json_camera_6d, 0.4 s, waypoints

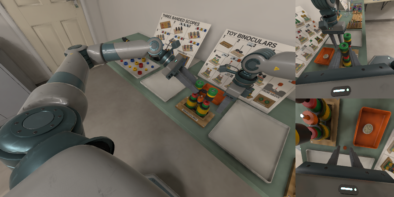R 370 48 579, 0 67 74, 75 -49 44, 38. L 221 -50 523, 74 67 7, -53 64 -56, 33. Base. Camera 496, 0 -67 -74
{"right": {"position": [0.370, 0.048, 0.579], "rotation": [-0.659, -0.559, 0.504, 0.752, -0.492, 0.438], "gripper": 0.038}, "left": {"position": [0.221, -0.050, 0.523], "rotation": [0.420, -0.383, -0.823, -0.526, 0.637, -0.564], "gripper": 0.033}, "base": [0.000, 0.000, 0.000]}

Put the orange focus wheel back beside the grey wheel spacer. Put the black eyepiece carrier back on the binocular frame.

{"right": {"position": [0.371, 0.060, 0.593], "rotation": [-0.659, -0.560, 0.503, 0.752, -0.493, 0.437], "gripper": 0.038}, "left": {"position": [0.221, -0.024, 0.551], "rotation": [0.420, -0.384, -0.822, -0.526, 0.636, -0.565], "gripper": 0.000}, "base": [0.000, 0.000, 0.001]}
